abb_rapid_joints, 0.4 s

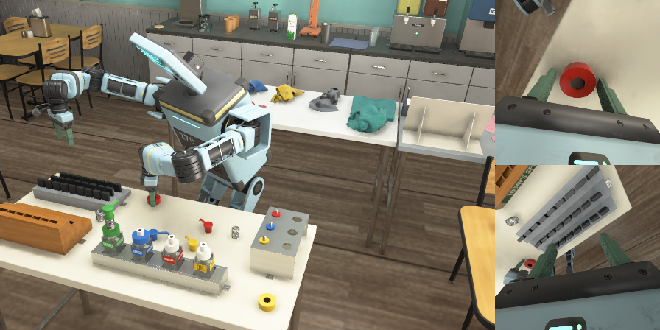R joints 137 48 -97 89 105 -100 41, 531 -302 252, 0 0 -100, 1 -100 0, 75. L joints 115 11 -106 116 -97 76 64, 340 -7 15, 1 1 -100, 67 74 1, 70. Torso joints 427. Base. Camera 1230 1304 1049, -65 -58 -49, -68 74 3
T_ROB_R: MoveAbsJ [136.8,48.2,-97.0,89.3,104.6,-99.6,40.9], vmax, fine, tool0;
T_ROB_R: g_MoveTo 74.5;
T_ROB_L: MoveAbsJ [115.2,10.5,-106.5,115.6,-96.8,75.6,63.7], vmax, fine, tool0;
T_ROB_L: g_MoveTo 69.5;
Set_torso [427.0];
Set_base [0.0,0.0,0.0];

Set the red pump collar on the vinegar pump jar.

T_ROB_L: MoveAbsJ [115.5,10.6,-106.1,115.7,-96.3,75.8,63.7], vmax, fine, tool0;
T_ROB_L: g_MoveTo 52.4;
Set_base [0.1,0.3,0.0];
